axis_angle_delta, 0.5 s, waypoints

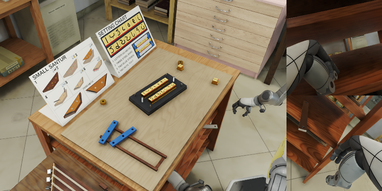R 393 -429 506, 9 1 -100, 99 8 9, 41, tips 14 23 134, 26 79 135, 7 80 135, -11 43 71. L 568 190 490, 61 -42 -67, -77 -9 -64, 0, tips 22 -48 87, 19 -52 134, 7 -47 81, -11 -43 72. Base. Camera 222 919 1843, 41 -59 -70, -82 -57 0

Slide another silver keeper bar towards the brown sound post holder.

right thumb: 0.0 0.0 0.0; index: 0.0 0.0 0.0; middle: 0.0 -0.1 0.0; ring: 0.0 0.0 0.0
left position: 10.1 5.6 -0.1; rotation: -0.29 0.07 0.95 5.6; thumb: 0.0 -0.1 0.0; index: 0.0 0.0 0.0; middle: 0.0 0.0 0.0; ring: 0.0 0.0 0.0
base: 0.0 0.0 0.0
